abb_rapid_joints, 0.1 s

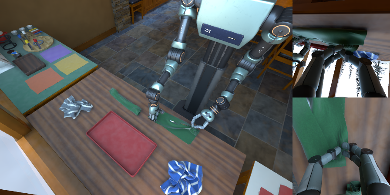R joints 23 -7 53 3 -72 2, 533 -129 796, 6 17 -98, 100 -1 6, 0, tips 0 -9 143, 12 8 145, -12 9 144. L joints -22 -6 91 47 -23 -141, 440 127 835, 77 -32 -56, 26 95 -18, 0, tips 0 4 142, 12 -5 146, -12 -6 145. Torso joints 867. Base. Camera 998 148 1724, -49 -38 -78, -61 79 0
T_ROB_R: MoveAbsJ [22.6,-7.3,52.8,3.3,-71.5,2.2], vmax, fine, tool0;
T_ROB_R: g_MoveTo 0.4;
T_ROB_R: Set_thumb [0.0,-8.7,142.8];
T_ROB_R: Set_index [11.5,8.5,145.0];
T_ROB_R: Set_middle [-11.5,9.1,144.3];
T_ROB_L: MoveAbsJ [-22.3,-6.2,90.8,47.0,-23.4,-141.4], vmax, fine, tool0;
T_ROB_L: g_MoveTo 0.0;
T_ROB_L: Set_thumb [0.0,4.0,142.5];
T_ROB_L: Set_index [11.5,-5.4,145.5];
T_ROB_L: Set_middle [-11.5,-6.2,144.9];
Set_torso [866.7];
Set_base [0.0,0.0,0.0];

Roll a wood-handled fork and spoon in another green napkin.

T_ROB_R: MoveAbsJ [22.3,-7.3,53.2,3.3,-71.6,2.2], vmax, fine, tool0;
T_ROB_R: g_MoveTo 4.6;
T_ROB_R: Set_thumb [0.0,-10.9,143.9];
T_ROB_R: Set_index [11.5,10.4,145.6];
T_ROB_R: Set_middle [-11.5,10.5,145.2];
T_ROB_L: MoveAbsJ [-22.2,-6.2,90.7,46.9,-23.4,-141.3], vmax, fine, tool0;
T_ROB_L: Set_thumb [0.0,-9.5,135.1];
T_ROB_L: Set_index [11.5,6.6,139.0];
T_ROB_L: Set_middle [-11.5,6.1,139.2];
Set_base [-0.1,0.1,0.0];
